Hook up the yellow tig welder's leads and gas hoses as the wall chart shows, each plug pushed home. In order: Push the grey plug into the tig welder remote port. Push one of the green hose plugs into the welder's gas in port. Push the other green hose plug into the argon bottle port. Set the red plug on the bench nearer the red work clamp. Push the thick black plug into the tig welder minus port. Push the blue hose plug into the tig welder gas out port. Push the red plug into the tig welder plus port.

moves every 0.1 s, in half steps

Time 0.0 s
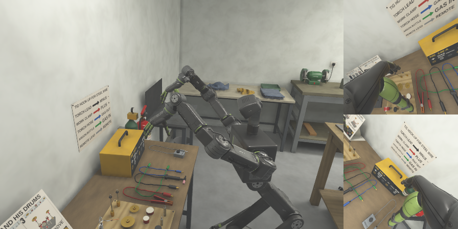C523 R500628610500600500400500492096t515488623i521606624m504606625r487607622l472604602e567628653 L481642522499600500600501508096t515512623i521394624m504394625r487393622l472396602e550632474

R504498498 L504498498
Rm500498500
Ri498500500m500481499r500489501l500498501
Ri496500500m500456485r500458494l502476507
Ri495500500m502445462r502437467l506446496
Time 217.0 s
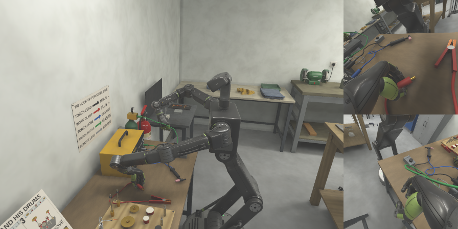C523 R493709678523591535536525410015t517526607i517569608m506543574r490540566l479539560e536636703 L451734533514598485427500431019t516471624i521437625m504437625r487438622l472437609e493666514

Lt499499500i500505500m500505500r500505500l500505500
Lt499500500i500501500m500499500r500505500
Lt500493498i500503499m500500499
Lt501485496i500506498m500501499
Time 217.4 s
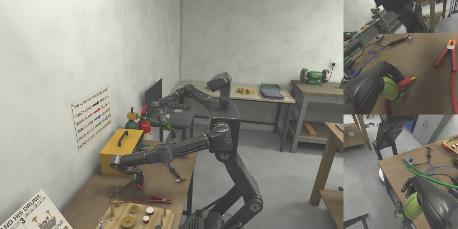C523 R493709677523591535536525410015t517526607i517569608m506543574r490540566l479539560e537636703 L451734532513598485427500431017t515470624i521438626m504437625r487443622l472441609e493666514

Lt502482495i499509497m500504499
hold
Lt501483495i499510497m500505499r500501500l500501500
Li500511497m500506499
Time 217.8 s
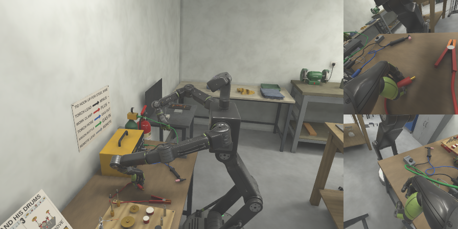C523 R493709677523591535536525410015t517526607i517569608m506543574r490540566l479539560e537636703 L451734532513598485427500431015t515468624i521438626m504438625r487443622l472441609e493666514

L505496497r500502500
L507478496499494498500l500501500
L511456495499486498500
L516440497504470498500t501485496l500502500
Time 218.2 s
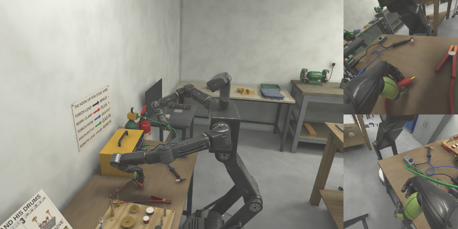C523 R493709677523591535536525410015t517526607i517569608m506543574r490540566l479539560e537636703 L452728532515598486432500426015t515468624i521438626m503438626r487444622l472443609e494663509

L521438501508454498500t501487496i499509497
L521454503513442494500t501486496i499510497r500502500
L520476504516436492500t501484495i499511497m501506498e543494421
L520490504521436494500t501482495
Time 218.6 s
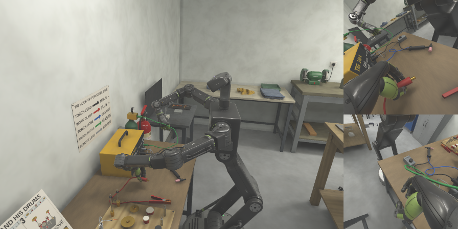C523 R493709677523591535536525410015t517526607i517569608m506543574r490540566l479539560e537636703 L456720534521598503469510405015t515469624i521439626m504438626r487444623l472444609e502659490

L520492504523436497500t502481494i499512496
L520494504526436498500m500507498r501503499
L520494504530438501500l501501500
L521494503530438503500
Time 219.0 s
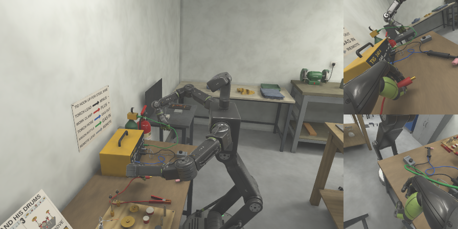C523 R493709677523591535536525410015t517526607i517569608m506543574r490540566l479539560e537636703 L460719536514594531513529405015t515469625i520439626m504439626r488444622l472444609e517661472

L522494505529438506500
L523494506524436508500
L524494508521434510500
L523494511518434509500
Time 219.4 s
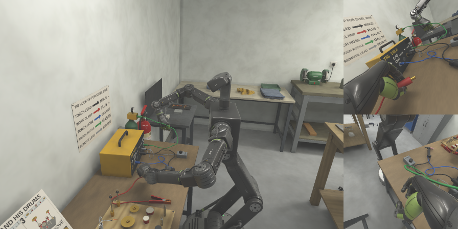C523 R493709677523591535536526410015t517526607i517569608m506543574r490540566l479539560e536636703 L463718538489587548551546427015t515469625i520439626m504439626r488445622l473445609e536661460

L521494512512436507500
L519496511506444504500
L519500511500452500500
L515500513498456496500t501485496i500510497m500505498
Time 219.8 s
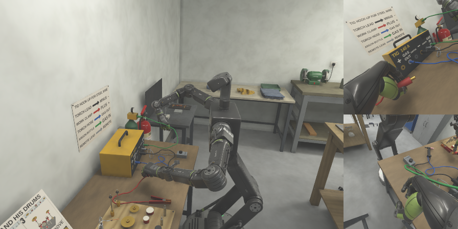C523 R493709677523591535536526410015t517526607i517569608m506543574r490540566l479539560e536636703 L466718540470585543574550454015t515469625i520439626m504439626r488445622l473445609e546661456

L512496519499450494500
L512496523496442488500
L512496525496438482500t501483495i500510497m501506498
L511498526495438476500t501481494i500511496m501506497r500503499
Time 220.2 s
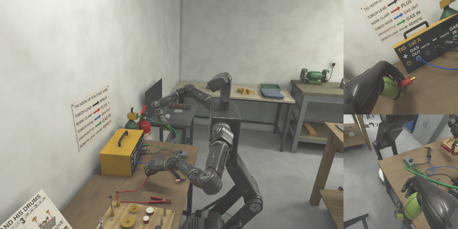C523 R493709677523591535536526410015t517526607i517569608m506543574r490540566l479539560e536636703 L468717544464589528591540489015t515470625i521440626m504439626r488444623l473445609e542668459

L507498523497438472500t502479493i499512496m501507497
L504498522500440469500
L501496524505440469500e415556580
L499494525507440470500e415538585
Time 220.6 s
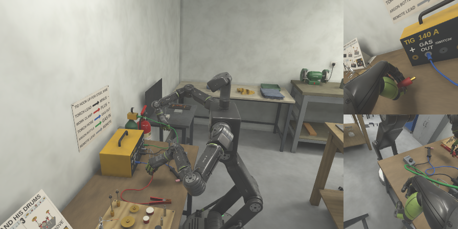C523 R493709677523591535536526410015t517526607i517569608m506543574r490540566l479539560e536636703 L469717549475595517593519532015t515470625i521440626m504439626r487445623l473445609e527682472

L496496524510440471500e425532584
L493496521513440471500e439530584
L493496521512442474500e450528580
L493496521512446479500e445486561
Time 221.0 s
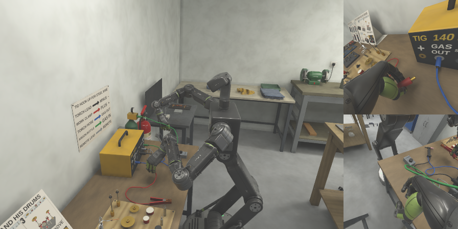C523 R493709677523591535536525410015t517526607i517569608m506543574r490540566l479539560e536636703 L469717554488598518573496568015t515470625i521440626m504439626r487445623l473445609e514689489

L493498521511446481500e432432543
L487498520507440483500t501481494i500511496e427408543
L482498518505438484500t502479493i500512496e441422552
L475504517505438487500e458452554
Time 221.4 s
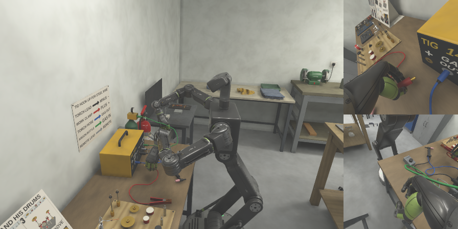C523 R493709677523591535536526410015t517526607i517569608m506543574r490540566l479539560e537636703 L465718558491598519536485592015t515470625i522440626m504439626r487445623l473445609e501674499

L470512515505446491500e471472550
L467516510503458496500t501482495i499510497m500506498e480484541
L472512503502472499500t501483495e486486527
L488504499500488500500t501484496i499509497m500505498
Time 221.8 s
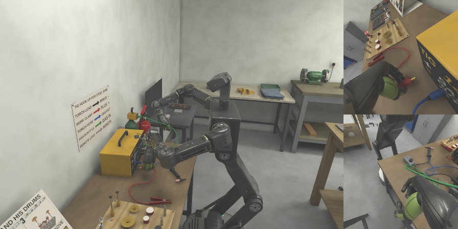C523 R493709678523591535536525410015t517526607i517569608m506543574r490540566l479539560e537636703 L459721560489598518509483598015t515470625i521440626m504439626r487445623l473445609e496669507

L499498498
Lt501483495i499510497m500506498
Lt502481494l500501500
Lt502480494i499511497
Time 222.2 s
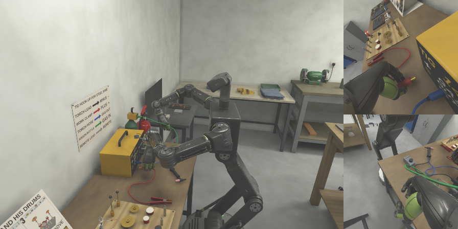C523 R493709677523591535536525410015t517526607i517569608m506543574r490540566l479539560e537636703 L459721560489598518510483598015t515470625i521440626m504439626r487445622l473445609e496669507

Lt502478493i499512496m500507497
Lr500503499
L493498499e497492504
L480496501e493478508
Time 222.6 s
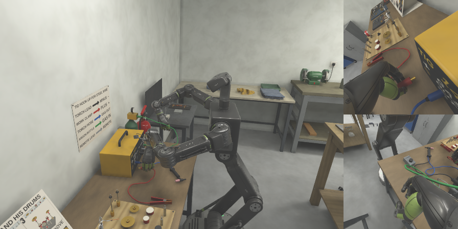C523 R493709677523591535536525410015t517526607i517569608m506543574r490540566l479539560e537636703 L457721560489598518510483598015t515470625i521440626m503440626r487445622l473446609e495668507

L473496500501500502500e492478511
L471496501501502502500t501483495i500510497m501506498e494486510
L471496501e495490512
L474496502
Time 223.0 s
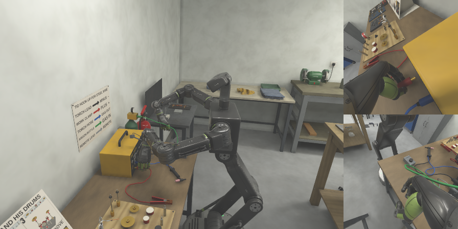C523 R493709677523591535536525410015t517526607i517569608m506543574r490540566l479539560e537637703 L451721561488598518511483598015t515470625i521440626m504440626r487445622l473446609e494665510

L480498501
L487498500
L491498500
L491498500501500502500
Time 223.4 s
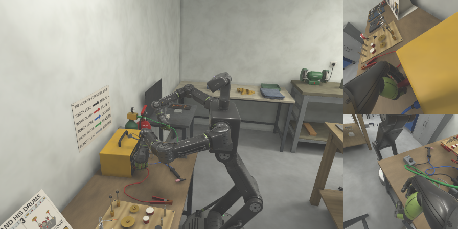C523 R493709677523591535536525410015t517526607i517569608m506543574r490540566l479539560e537636703 L447721561488598518511483598015t515470625i521440626m504439626r487445623l473446609e493664512

L493498499
hold
Lt502482494i499511496
Lt502480494i499512496m500507497
Lt502477493i499513496m500508497
Lt504464485i499520492m500511495
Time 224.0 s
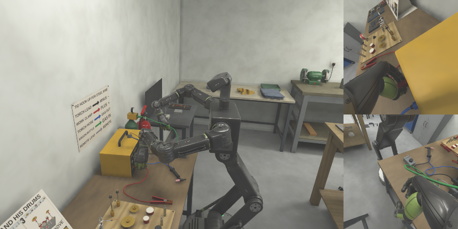C523 R493709677523591535536525410015t517526607i517569608m506543574r490540566l479539560e536636703 L447721561488598518511483598015t515470625i521440626m504440626r487445623l473446609e493664512

L496498500t507452474i499527487m501515493
L494498501t507452473i499528487r501503499
L491498500t507452473i499528486m501516492r501504499l500501500
L487498500i499529486
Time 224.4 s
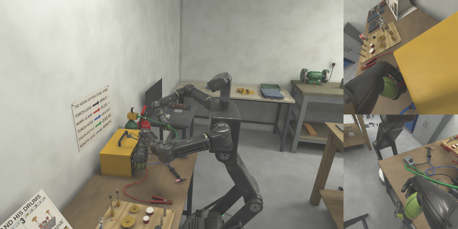C523 R493709677523591535536525410015t517526607i517569608m506543574r490540566l479539560e536636703 L446721562488598518511483598014t515468625i521440626m504440626r487445623l473446609e493664513

L483498502t507452473m501517492
L481496503r501509496l500501500
L479496502
L479496502
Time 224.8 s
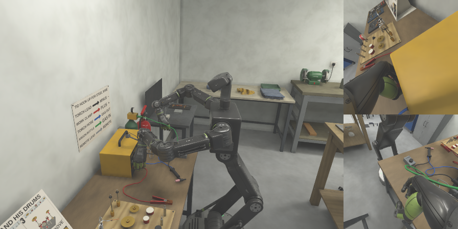C523 R493709677522591535536526410015t517526607i517569608m506543574r490540566l479539560e536637703 L444721562489598518511483598014t513468625i521440626m502440626r486445623l473447609e493664515

hold
hold
L497496499t508453474i499528487m502516493r502509496
L503498496t507458479i499524489m502513494r502505497l499497501
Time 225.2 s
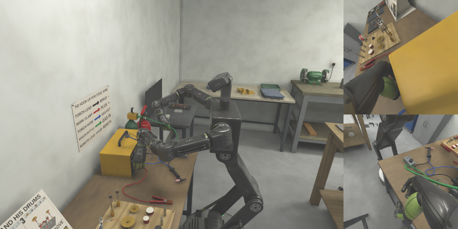C523 R493709677523591535536526410015t517526607i517569608m506543574r490540566l479539560e536637703 L444721562488598518511483598014t513468625i520440626m502439626r486445623l473448609e493664515

L504498496t504481493i500507496m502501497r501493499l499492501
Lt502506499i500489499m501490499r501486499l500481501
Lt501512500i500486499m500487499r500481499l500481500
L503492496t501515500i500486499m500487499
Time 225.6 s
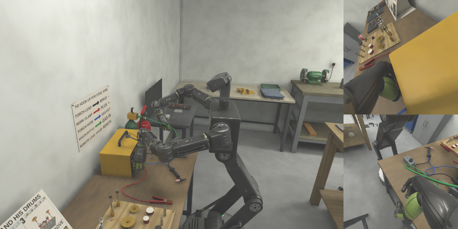C523 R493709678523591535536525410015t517526607i517569608m506543574r490540566l479539560e536637703 L444721562488598518511483598026t515472624i521432625m504431625r487432622l472431610e493664514

L509474496t500511500i500493500m500494500l501492499
L518454496t500503500r500498500e499476489
L544446494i500501500e501456475
L571452490500504500500i500501500e504438462
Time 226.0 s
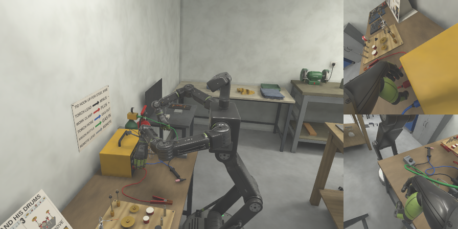C523 R493709677523591535536525410015t517526607i517569608m506543574r490540566l479539560e537636703 L448713561487597519511483598042t515482624i521425625m504425625r487425622l473423609e493659511

L584462481501520502500e511434450
L583474474499538503500e520452437
L565488473500554504500e527476433
L546500475500564504500e532490433
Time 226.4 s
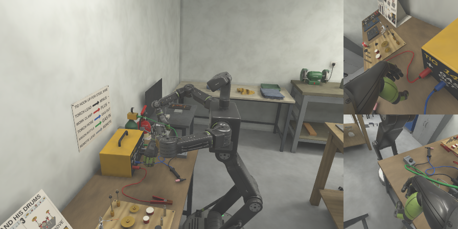C523 R493709678523591535536525410015t517526607i517569608m506543574r490540566l479539560e537636703 L464708557489597521536484592041t515481624i521426625m504425625r487425622l473423609e497649498

L531502478501568506500e538494428
L525500479501568506500
L522502480501568502500
L516502483501568502500
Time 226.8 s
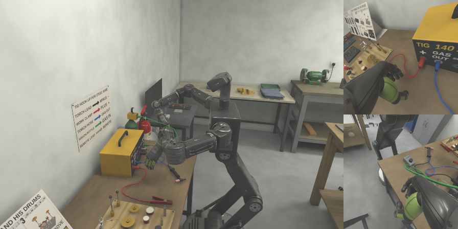C523 R493709677523591535536525410015t517526607i517569608m506543574r490540566l479539560e536636703 L470708553498597525576486563041t515481624i521426625m504425625r487425622l473423609e506648483

L513498485501568502500
L513498485501570502500
L513498487501570502500
L516500488501568502500
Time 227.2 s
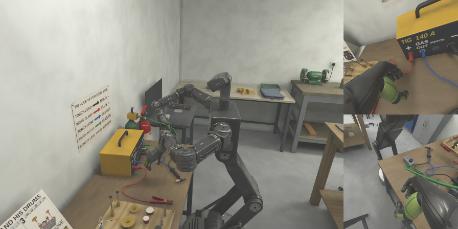C523 R493709677523591535536525410015t517526607i517569608m506543574r490540566l479539560e536636703 L473709550509597523598487517041t515481624i521426625m504425625r487425622l473423609e518649471

L518502491502568504500
L519502493503568505500
L521502494503568505500
L522502496503568505500
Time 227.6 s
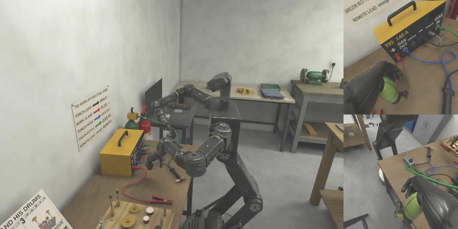C523 R493709677523591535536525410015t517526607i517569608m506543574r490540566l479539560e536636703 L477709548517597517594490467041t515481624i521426625m504425625r487425622l473423609e527650464

L524502499504568507500
L527500500505570506500
L528500502505570506500
L530502503507568505500e495500503
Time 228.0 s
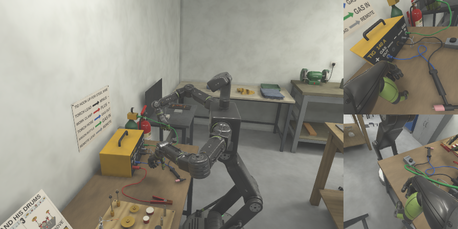C523 R493709677523591535536526410015t517526607i517569608m506543574r490540566l479539560e536636703 L482710548520598510566495425041t515481624i521426625m504425625r487425622l473423609e530650462

L533504508507568505500
L534504510506568504500
L537506511504570503500
L537504515504570503500
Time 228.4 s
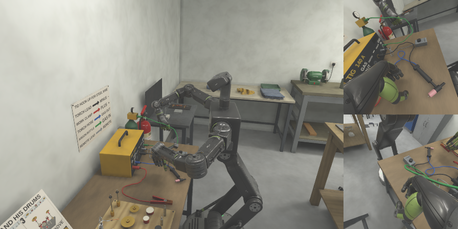C523 R493709677523591535536526410015t517526607i517569608m506543574r490540566l479539560e536636703 L489712550521598504522499402041t515481624i521426625m504425625r487425622l473423609e526652464

L537506517503570501500e455506531
L538506519500570500500
L537508522500568500500
L538510523500568500500
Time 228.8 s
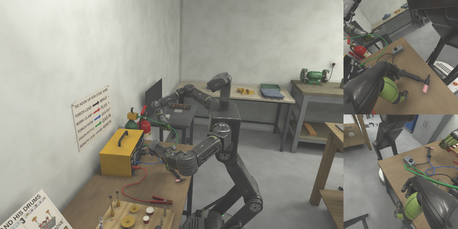C523 R493709677523591535536526410015t517526607i517569608m506543574r490540566l479539560e536636703 L497713554520598494471500404041t515481624i521426625m504425625r487425622l473423609e516653472

L537512526500568500500e445510556
L534514528500568500500e444508563
L531518527500566500500e448508566
L527524522500560500500
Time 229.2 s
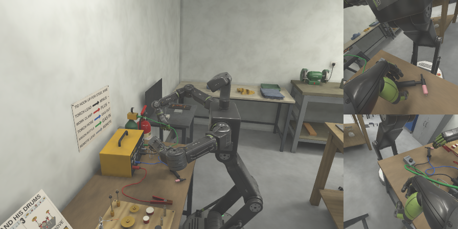C523 R493709677523591535536526410015t517526607i517569608m506543574r490540566l479539560e536636703 L504717559514598485428500431041t515481624i521426625m504425625r487425622l473423609e505655485

L518528514500548500500
L509528505500534500500
L504516500501518502500
hold
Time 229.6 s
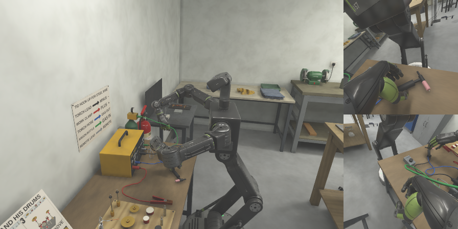C523 R493709678523591535536525410015t517526607i517569608m506543574r490540566l479539560e537636703 L506722561510598481412500452041t515481624i521426625m504425625r487425622l473423609e500659493

L501498497
hold
L502502499
L505514506500504500500
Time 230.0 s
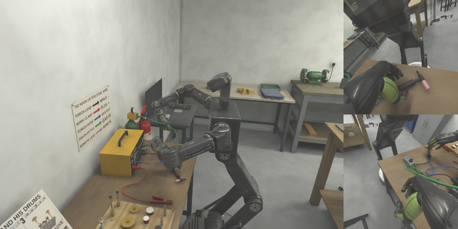C523 R493709677523591535536525410015t517526607i517569608m506543574r490540566l479539560e537636703 L506723561509598482412500452041t515481624i521426625m504425625r487425622l473423609e500659493

L510530511500508500500
L509536509502508499500
L504536504
L503530501500502500500
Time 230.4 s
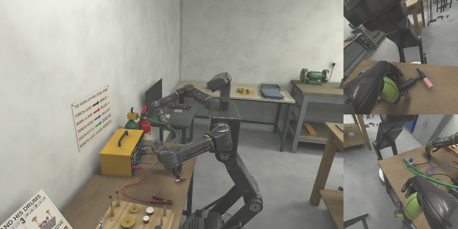C523 R493709678523591535536525410015t517526607i517569608m506543574r490540566l479539560e536636703 L507730563509598482410500457041t515481624i521426625m504425625r487425622l473423609e499663496

L504526498e496508511
L504516498
L502504499
hold
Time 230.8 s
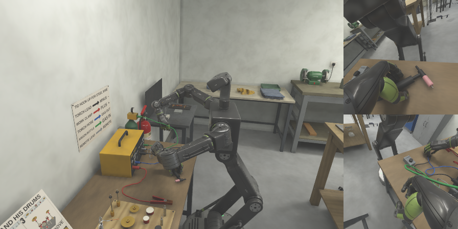C523 R493709677523591535536525410015t517526607i517569608m506543574r490540566l479539560e537636703 L507734563509598481410500457041t515481624i521426625m504425625r487425622l473423609e499664497

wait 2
Lt500495500i500505500m500505500r500505500l500504500
hold
Lt500495500m500505500r500505500
Lt500496500i500505500m500505500r500505500l500504500
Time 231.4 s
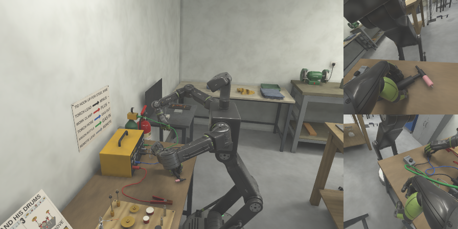C523 R493709677523591535536525410015t517526607i517569608m506543574r490540566l479539560e537636703 L507734563509598481410500457031t515477624i521430625m504430625r487430622l473427609e499664497

Lt500496500m500505500r500505500l500504500
Lt500496500i500505500m500505500r500505500l500504500
Lt500496500i500505500m500505500r500505500l500505500
Lt500496500i500505500m500505500r500505500l500505500
